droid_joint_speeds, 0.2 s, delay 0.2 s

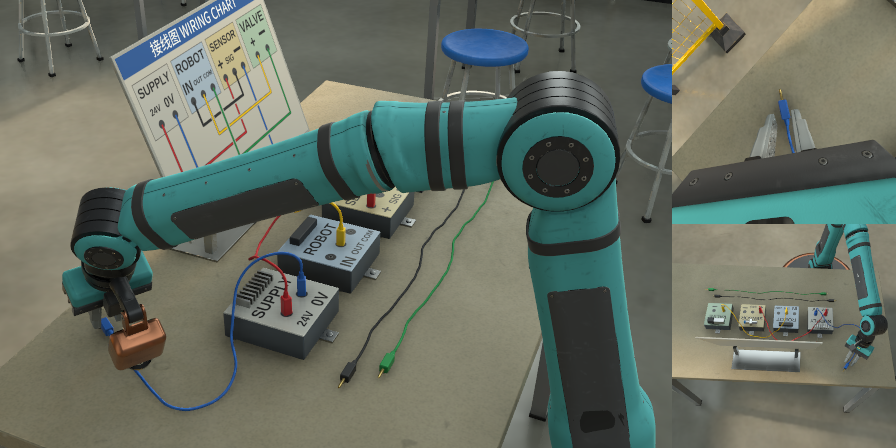R joints -16 9 104 -23 51 -121, 777 134 39, 36 -22 -91, -52 -86 0, 22. Camera 40 865 835, 38 -75 -54, -89 -45 1

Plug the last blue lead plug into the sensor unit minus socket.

[0.02, 0.03, 0.02, -0.01, -0.05, 0.00, 0.80]
